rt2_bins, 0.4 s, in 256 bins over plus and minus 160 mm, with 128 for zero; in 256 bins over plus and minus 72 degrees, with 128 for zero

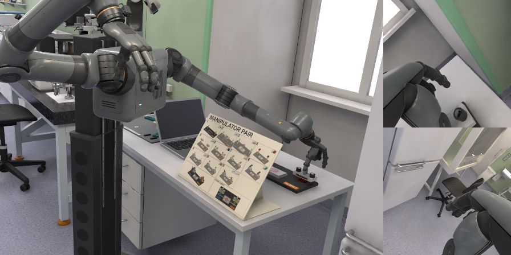R 338 -448 530, 0 1 -100, 98 -19 0, 96, tips 17 -13 122, 29 106 123, 6 107 125, -18 107 121. L 717 363 101, 0 0 -100, -55 -83 0, 61, tips 17 8 123, 28 -95 125, 6 -44 75, -13 -40 67. Base. Camera 823 -1218 715, -37 87 -31, 91 41 7

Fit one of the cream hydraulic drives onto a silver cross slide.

0 128 128 128 128 128 128 0 128 128 128 128 128 128 128 128 128 128 128 128 115 144 197 127 128 79 164 128 116 128 127 135 128 128 128 128 128 128 128 128 128 128
